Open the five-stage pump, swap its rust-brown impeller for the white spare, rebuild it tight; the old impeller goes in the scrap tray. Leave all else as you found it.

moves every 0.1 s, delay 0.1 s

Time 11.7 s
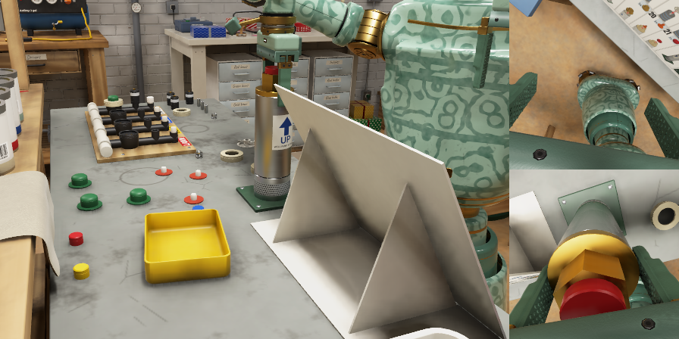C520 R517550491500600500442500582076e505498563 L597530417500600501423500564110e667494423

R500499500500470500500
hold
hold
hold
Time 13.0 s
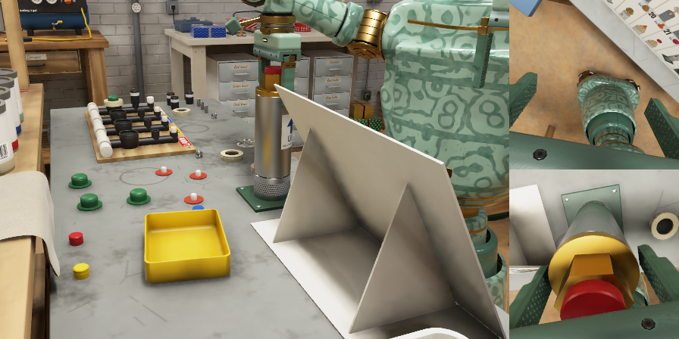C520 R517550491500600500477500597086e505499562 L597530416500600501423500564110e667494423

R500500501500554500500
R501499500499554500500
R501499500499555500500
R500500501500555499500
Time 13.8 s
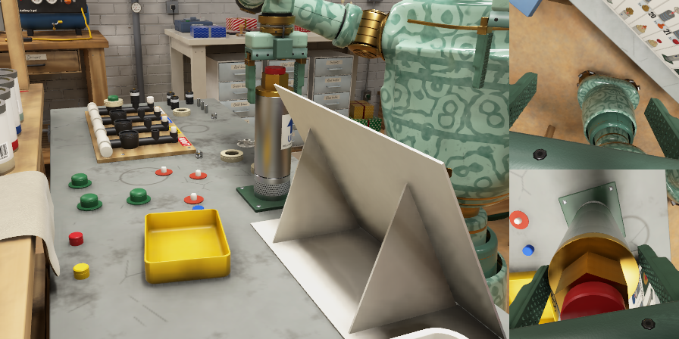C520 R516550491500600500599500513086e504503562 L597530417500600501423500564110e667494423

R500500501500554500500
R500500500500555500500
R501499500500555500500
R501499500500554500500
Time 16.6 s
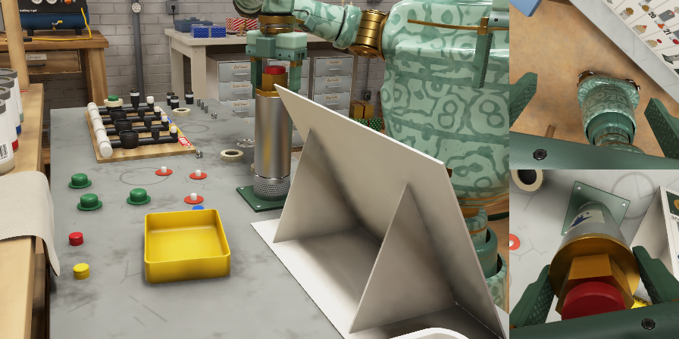C520 R516550491500600500595500469076e503504562 L597530417500600501423500564110e667494423

R501499500500446501500
R501499500500446501500
R501499500500446501500
R501499500500446500500
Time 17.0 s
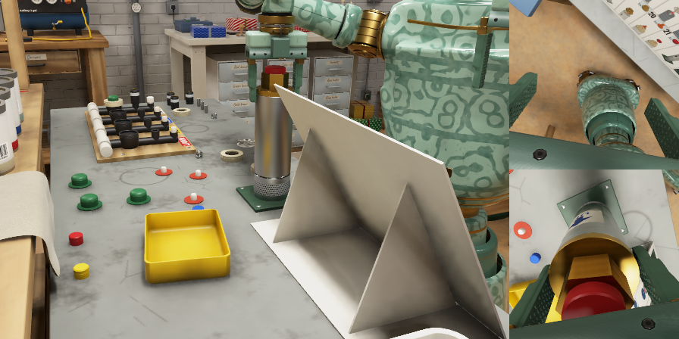C520 R516550491500600500592500540076e504501562 L597530417500600501423500564110e667494423

R502499500500446500500
R502499500499446500500
R502499500499446500500
R502499500499446500500
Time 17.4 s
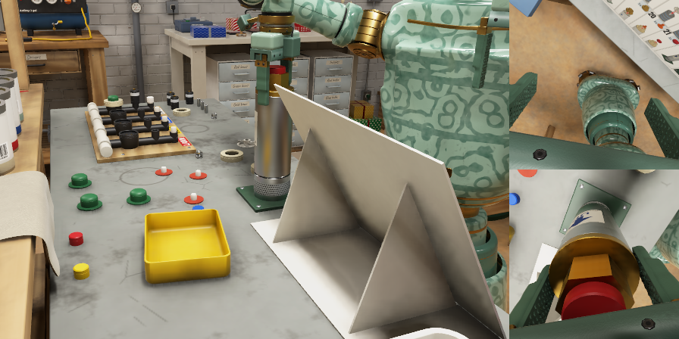C520 R516550491500600500532500595076e505499562 L597530416500600501423500564110e667494423

R502499500499446500500
R502499500499446500500
R502499501499446500500
R502499501499458500500
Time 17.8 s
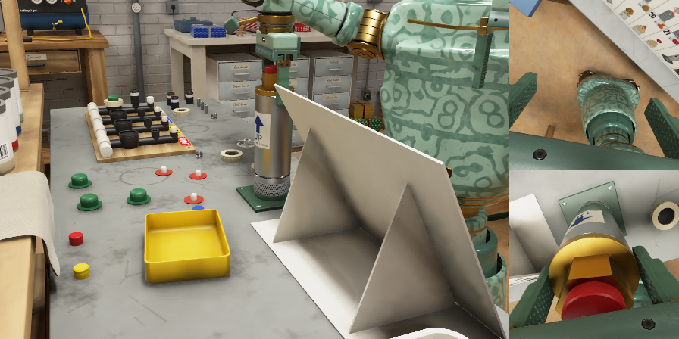C520 R516550491500600500442500582076e505497562 L597530416500600501423500564110e667494423

R502499501499480500500
hold
hold
R501499501500500500500
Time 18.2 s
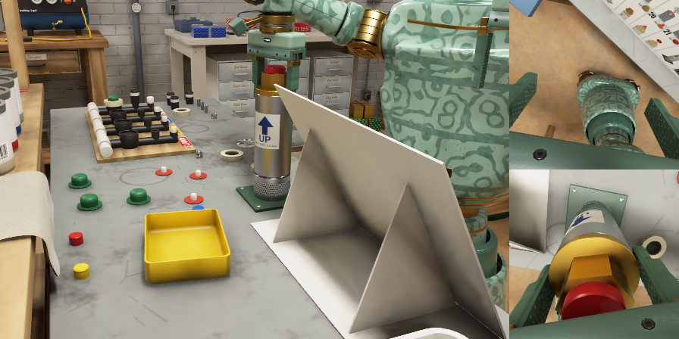C520 R516550491500600500429500570076e506497562 L597530416500600501423500564110e667494423

hold
hold
hold
R501499501500500500500
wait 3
R501499501500500500510
hold
hold
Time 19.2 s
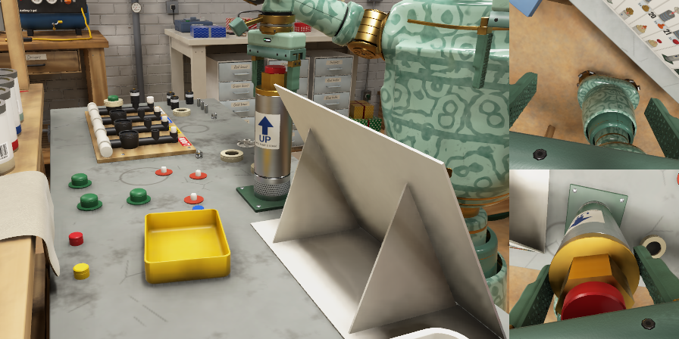C520 R516550491500600500428500570086e506497562 L597530417500600501423500564110e667494423

hold
R500500500500501500500
R500500500500516500500
R501500500499537500500
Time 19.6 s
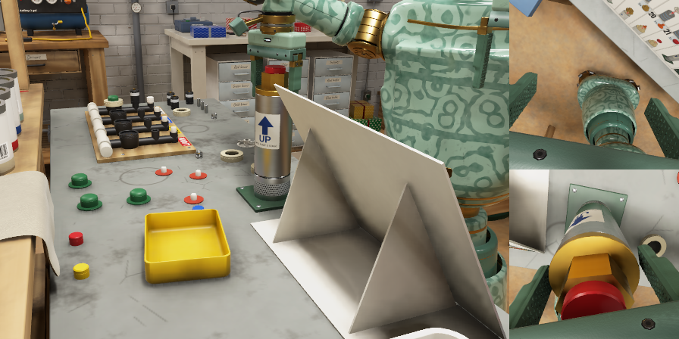C520 R516550491500600500436500576086e505497562 L597530417500600501423500564110e667494423

R501499500499550500500
R501499501500554500500
R501500501500555500500
R500500500500555500500
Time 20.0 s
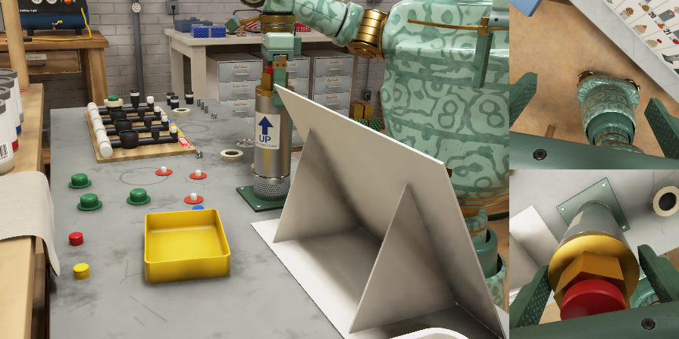C520 R517550491500600500520500598086e505499562 L597530416500600501423500564110e667494423

R500499500500554500500
R501499500500554500500
R501499501499554500500
R500500501499554500500
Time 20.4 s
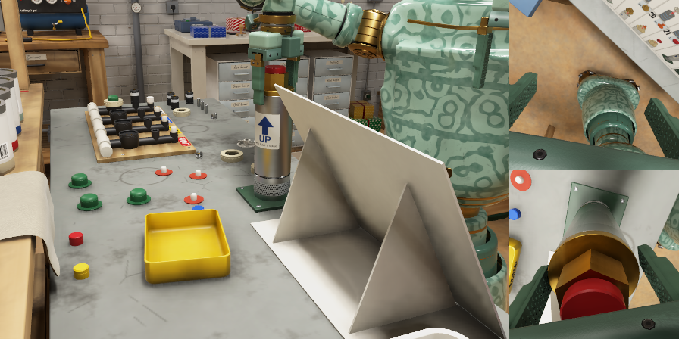C520 R517550491500600500580500560086e504502562 L597530416500600501423500564110e667494423

R500500501500555500500
R500499500500555500500
R501500500500554500500
R501500500500554500500
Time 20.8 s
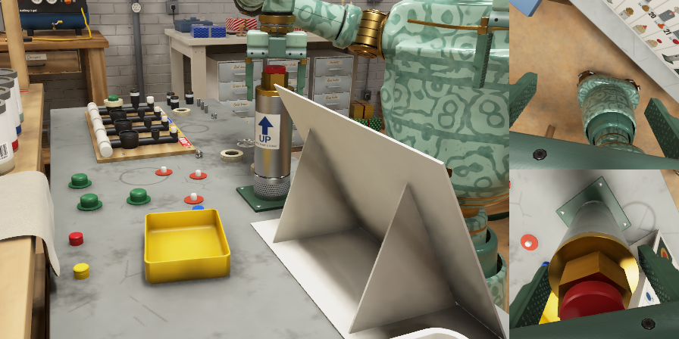C520 R517550491500600500595500470086e503504561 L597530416500600501423500564110e667494423

R500500501500554500500
R500499501500554500500
R501499501499554500500
R501499500500555500500
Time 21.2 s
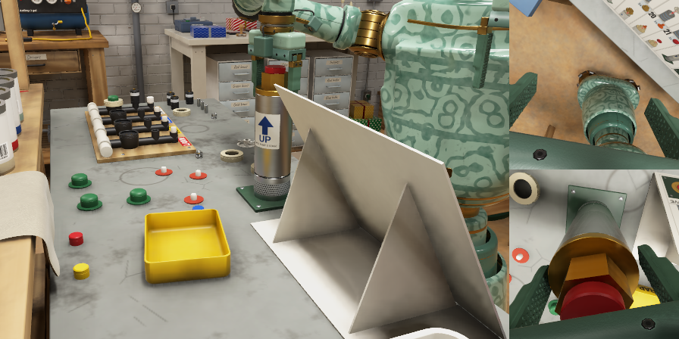C520 R517550491500600500542500409086e502508561 L597530417500600501423500564110e667494423

R500500500500555500500
R500500500500554500500
R501500501500554500500
R501499501500554500500
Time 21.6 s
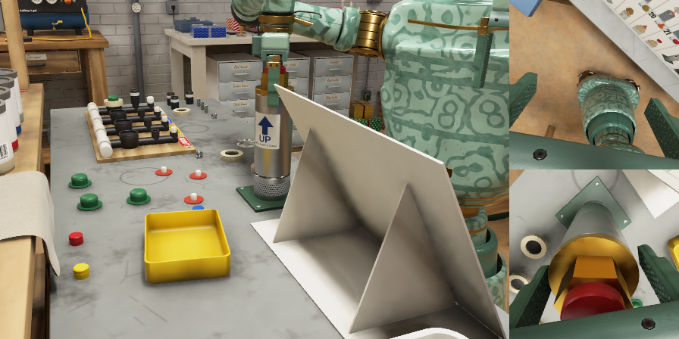C520 R517550491500600500461500408086e502511560 L597530417500600501423500564110e667494423

R500499501500540500500
R500500500500517500500
hold
R501499500500500500460
